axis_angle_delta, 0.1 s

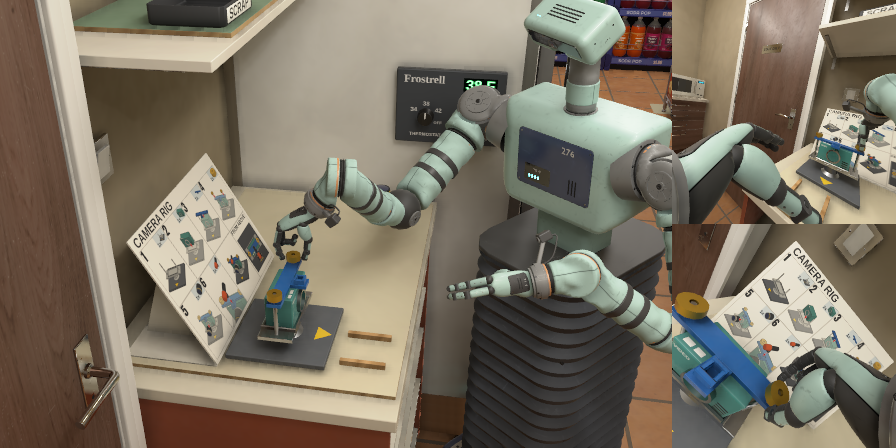R 601 -234 162, 0 -1 -100, 66 -76 0, 19, tips 9 18 105, 16 62 106, 6 37 60. L 434 88 183, 26 -86 -45, -95 -16 -25, 81, tips 13 10 103, 18 -89 104, 3 -89 105. Base. Camera 1340 871 952, -54 -70 -48, -79 61 -1

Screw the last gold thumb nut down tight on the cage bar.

right position: 0.0 0.0 0.0; gripper: 0.9; thumb: -1.4 0.8 -0.1; index: 1.4 -0.7 -0.1; middle: 0.0 0.0 0.0
left position: 0.0 0.0 0.0
